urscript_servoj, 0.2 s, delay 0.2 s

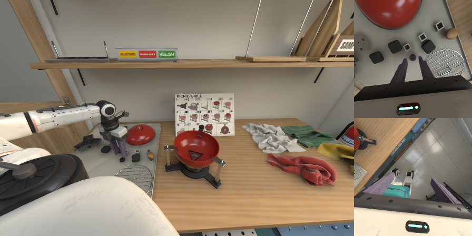R joints 153 35 -112 99 -38 101 -121, 336 -161 1258, 0 0 -100, 0 -100 0, 128. L joints 86 122 -96 109 89 -81 15, 187 601 912, 0 0 -100, 48 -88 0, 39. Torso joints 388. Base. Head 50 30. Camera 128 70 1382, 56 66 -50, 77 -64 0
servoj([2.6771, 0.6142, -1.9531, 1.7329, -0.6678, 1.7606, -2.1134]) # right
rq_move(0) # right
servoj([1.5094, 2.1308, -1.6754, 1.9041, 1.5499, -1.4096, 0.2703]) # left
rq_move(177) # left
set_torso([0.388])
set_base([0.000, 0.000, 0.0000])
set_head([0.8729, 0.5220])

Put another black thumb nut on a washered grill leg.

servoj([1.5050, 2.1297, -1.7093, 1.8984, 1.5410, -1.3740, 0.2952]) # left
set_base([0.000, 0.000, 0.0001])
